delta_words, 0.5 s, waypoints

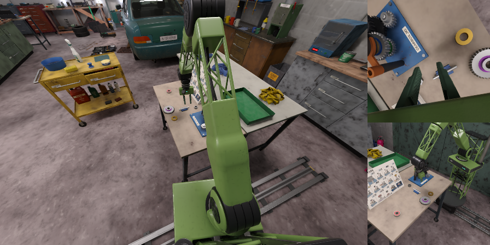R 35 677 783, 12 95 -29, -99 12 -3, 36. Base. Camera 793, 0 76 65, 100 0 0

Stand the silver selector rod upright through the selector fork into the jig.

R left 47 down 14 away 13 tipaway 14 cw 23 tipright 17 B500499501
